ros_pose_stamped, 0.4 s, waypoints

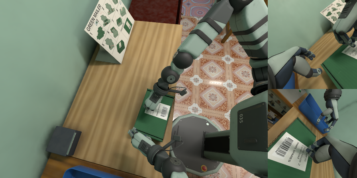R 457 -18 908, 11 0 -99, 34 94 3, 0, tips 11 37 99, 20 40 105, 3 39 104, -11 42 102. L 477 118 940, 22 -29 -93, -95 14 -27, 40, tips 13 -13 104, 20 -66 105, 6 -66 105, -8 -34 55. Base. Camera 450 149 1510, 18 -36 -92, -95 -29 -7
right_pose: {position: {x: 0.4567, y: -0.0175, z: 0.9078}, orientation: {x: 0.173, y: 0.984, z: 0.008, w: 0.052}}
right_gripper: {position: 0.0000}
right_thumb: {thumb_x: 0.0112, thumb_y: 0.0375, thumb_z: 0.0994}
right_index: {index_x: 0.0198, index_y: 0.0404, index_z: 0.1048}
right_middle: {middle_x: 0.0029, middle_y: 0.0394, middle_z: 0.1042}
right_ring: {ring_x: -0.0108, ring_y: 0.0417, ring_z: 0.1024}
left_pose: {position: {x: 0.4768, y: 0.1175, z: 0.9404}, orientation: {x: 0.628, y: -0.755, z: 0.186, w: 0.010}}
left_gripper: {position: 0.0402}
left_thumb: {thumb_x: 0.0129, thumb_y: -0.0131, thumb_z: 0.1042}
left_index: {index_x: 0.0195, index_y: -0.0657, index_z: 0.1054}
left_middle: {middle_x: 0.0056, middle_y: -0.0660, middle_z: 0.1050}
left_ring: {ring_x: -0.0082, ring_y: -0.0337, ring_z: 0.0552}
base: {forward: 0.0000, left: 0.0000, turn_left: 0.000}

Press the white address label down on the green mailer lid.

right_pose: {position: {x: 0.3870, y: -0.0383, z: 0.8979}, orientation: {x: 0.203, y: 0.978, z: 0.008, w: 0.053}}
right_gripper: {position: 0.0018}
right_thumb: {thumb_x: 0.0062, thumb_y: 0.0270, thumb_z: 0.1009}
right_index: {index_x: 0.0196, index_y: 0.0417, index_z: 0.1056}
right_middle: {middle_x: 0.0029, middle_y: 0.0415, middle_z: 0.1053}
right_ring: {ring_x: -0.0108, ring_y: 0.0425, ring_z: 0.1024}
left_pose: {position: {x: 0.4480, y: 0.0912, z: 0.9060}, orientation: {x: 0.633, y: -0.752, z: 0.144, w: 0.115}}
left_gripper: {position: 0.0404}
left_thumb: {thumb_x: 0.0130, thumb_y: -0.0130, thumb_z: 0.1042}
left_index: {index_x: 0.0195, index_y: -0.0659, index_z: 0.1054}
left_middle: {middle_x: 0.0056, middle_y: -0.0661, middle_z: 0.1050}
left_ring: {ring_x: -0.0083, ring_y: -0.0340, ring_z: 0.0545}
base: {forward: 0.0001, left: -0.0001, turn_left: 0.000}
